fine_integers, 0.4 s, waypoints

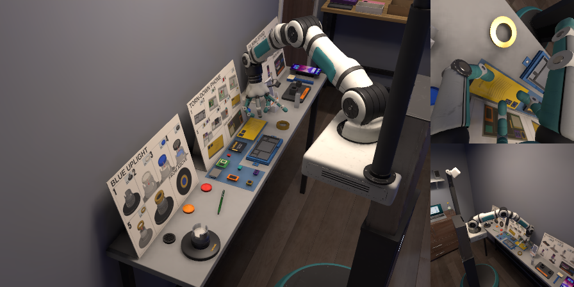R 567 -291 67, -30 15 -94, 16 98 10, 55, tips 0 -36 137, 113 -36 129, 21 29 137, -21 29 137, -113 -37 129. Base. Camera -221 1293 1166, 44 -68 -58, -84 -54 0
56694,-29063,6712,-2042,-28159,-1793,5546,0,-3567,13695,11259,-3616,12938,2089,2913,13721,-2081,2897,13726,-11297,-3675,12898,0,0,0

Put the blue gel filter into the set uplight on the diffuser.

57010,-30288,6112,-2045,-28159,-1792,5531,0,-3574,13695,11217,-3585,12959,2079,2908,13728,-2071,2893,13733,-11305,-3672,12892,85,-38,0
